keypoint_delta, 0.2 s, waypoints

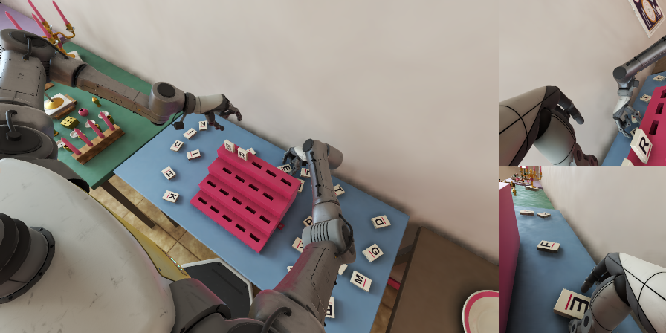R 152 832 545, -36 93 -10, -26 0 96, 30, tips 13 18 134, 16 82 136, 7 47 80, -11 43 71. L -79 577 567, 40 91 10, -86 42 -28, 35, tips 13 -15 134, 16 -86 136, 7 -47 80, -11 -43 71. Base. Camera 852, -1 83 55, 100 2 0

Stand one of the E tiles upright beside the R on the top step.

R499505500498501511504501490t501510500i500494500m500500500r500500500 L500500500504498501496502498t500500500m500500499r500500499
